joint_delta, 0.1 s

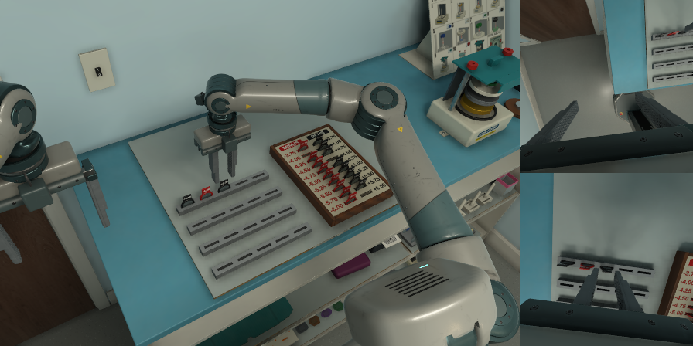R joints 107 18 -100 78 -74 89 -121, 679 -71 91, 0 0 -100, -1 -100 0, 36. L joints 151 45 -122 97 -49 101 -136, 502 319 327, 0 0 -100, 0 -100 0, 128. Torso joints 618. Base. Camera 21 271 917, 55 -38 -74, -52 -85 5

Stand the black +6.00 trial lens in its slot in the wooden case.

R487503495508489487503500 B500500500
